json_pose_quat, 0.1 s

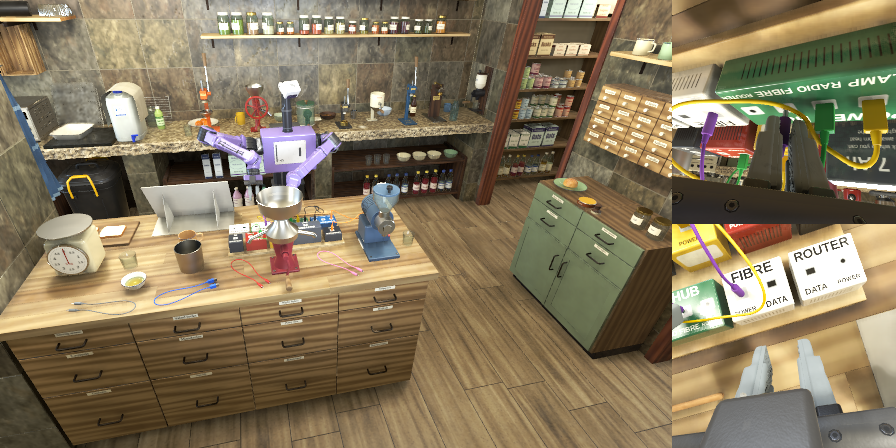R 537 -253 160, 52 -7 -85, -14 -99 0, 27. L 645 -108 90, 56 -34 -76, 52 85 0, 11. Base. Camera 2385 -264 1128, -82 21 -53, 23 97 1
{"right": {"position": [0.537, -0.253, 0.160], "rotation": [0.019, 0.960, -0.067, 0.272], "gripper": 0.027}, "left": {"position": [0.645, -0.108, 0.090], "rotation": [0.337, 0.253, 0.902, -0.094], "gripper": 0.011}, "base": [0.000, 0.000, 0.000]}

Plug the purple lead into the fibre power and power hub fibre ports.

{"right": {"position": [0.538, -0.253, 0.160]}, "left": {"position": [0.645, -0.108, 0.085], "gripper": 0.000}}
